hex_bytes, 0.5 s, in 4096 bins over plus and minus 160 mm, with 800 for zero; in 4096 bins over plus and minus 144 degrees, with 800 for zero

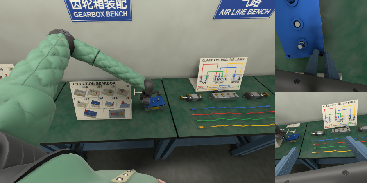R 656 218 107, -17 50 85, 98 -1 20, 110. L 61 699 501, 0 100 0, -19 0 -98, 14. Base. Head 16 47. Camera 1591, 0 74 68, 100 0 0

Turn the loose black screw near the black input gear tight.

7FE8047FF8008008000007FE8028088007FB4A2DEB800800800800800
